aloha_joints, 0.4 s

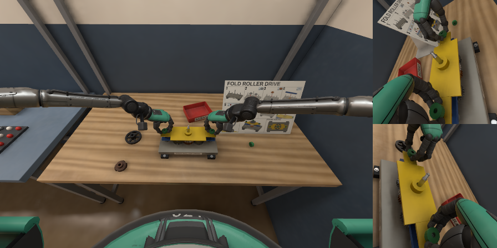R joints 99 52 -123 108 76 -27 15, 462 -124 130, 0 -1 -100, 66 75 -1, 20, tips 15 29 124, 24 64 125, 7 64 125, -10 42 56, -22 42 51. L joints 101 46 -126 102 103 -24 -19, 466 107 128, 0 1 -100, -46 89 1, 20, tips 14 -29 124, 24 -64 126, 6 -64 125, -10 -42 56, -22 -41 51. Torso joints 366. Base. Head 0 47. Camera 91 1 602, 66 0 -75, 0 -100 0
[1.755, 0.802, -2.199, 1.774, 1.797, -0.425, -0.332, 0.20, 0.014, -0.029, 0.124, 0.024, -0.064, 0.126, 0.006, -0.064, 0.125, -0.010, -0.042, 0.056, -0.022, -0.041, 0.051, 1.721, 0.904, -2.147, 1.883, 1.321, -0.464, 0.260, 0.21, 0.015, 0.029, 0.124, 0.024, 0.064, 0.125, 0.007, 0.064, 0.125, -0.010, 0.042, 0.056, -0.022, 0.042, 0.051, 0.366, 0.000, 0.000, 0.000, 0.001, 0.821]

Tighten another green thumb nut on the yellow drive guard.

[1.444, 0.756, -1.789, 1.498, 2.110, -0.916, -1.204, 0.05, 0.017, -0.046, 0.119, 0.022, -0.055, 0.123, 0.006, -0.057, 0.122, -0.011, -0.042, 0.056, -0.021, -0.041, 0.051, 1.569, 0.893, -1.988, 2.009, 0.710, -0.863, 1.236, 0.05, 0.017, 0.045, 0.119, 0.022, 0.055, 0.123, 0.006, 0.055, 0.122, -0.011, 0.043, 0.056, -0.022, 0.042, 0.051, 0.369, 0.000, 0.000, 0.000, 0.001, 0.819]
